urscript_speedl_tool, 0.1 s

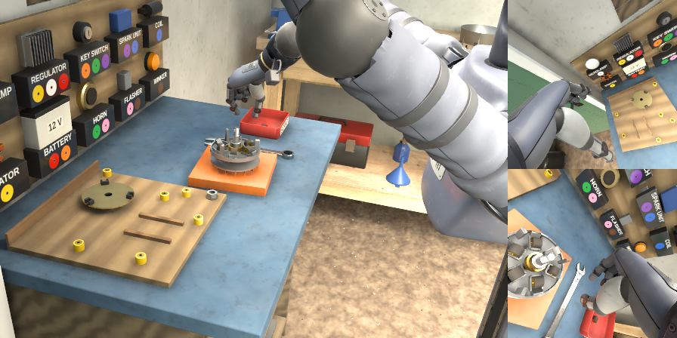R 7 448 1143, 8 95 31, -97 0 26, 16, tips 15 26 125, 15 68 126, 7 44 71, -10 42 64, -21 39 59. L -118 126 789, 0 100 0, 100 0 -8, 96, tips 15 12 123, 21 -106 124, 4 -106 125, -13 -107 122, -28 -104 102. Base. Camera 570, 3 46 89, 100 -6 0

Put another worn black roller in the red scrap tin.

speedl(in_tool([0.175, 0.023, -0.038, -0.11, -0.01, -0.32]), a=5) # right
rq_move(213) # right
set_thumb([0.000, 0.000, 0.000]) # right
set_index([0.000, 0.000, 0.000]) # right
set_middle([0.000, -0.001, 0.012]) # right
set_ring([0.000, 0.000, 0.000]) # right
set_little([0.000, 0.000, 0.000]) # right
speedl(in_tool([0.000, 0.000, 0.000, 0.00, 0.00, 0.00]), a=5) # left
rq_move(0) # left
set_thumb([0.000, 0.000, 0.000]) # left
set_index([0.000, 0.000, 0.000]) # left
set_middle([0.000, 0.000, 0.000]) # left
set_ring([0.000, 0.000, 0.000]) # left
set_little([0.000, 0.000, 0.000]) # left
set_base([0.000, 0.000, 0.00])
